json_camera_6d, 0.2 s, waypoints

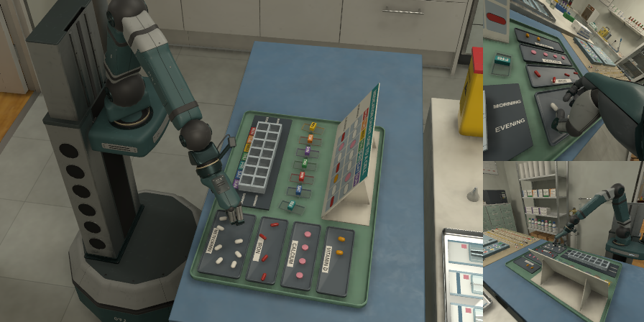R -20 143 1626, 14 68 72, 43 61 -66, 11, tips 17 28 106, 17 65 108, 6 43 74. Base. Camera 1275, -3 -71 -70
{"arm": {"position": [-0.020, 0.143, 1.626], "rotation": [0.893, -0.399, 0.209, 0.430, 0.614, -0.662], "gripper": 0.011, "thumb": [0.017, 0.028, 0.106], "index": [0.017, 0.065, 0.108], "middle": [0.006, 0.043, 0.074]}, "base": [0.000, 0.000, 0.000]}

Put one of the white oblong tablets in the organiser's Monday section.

{"arm": {"position": [-0.019, 0.152, 1.616], "rotation": [0.896, -0.394, 0.204, 0.422, 0.617, -0.665], "gripper": 0.011, "thumb": [0.017, 0.028, 0.106], "index": [0.017, 0.065, 0.108], "middle": [0.006, 0.043, 0.074]}, "base": [0.000, 0.000, -0.001]}
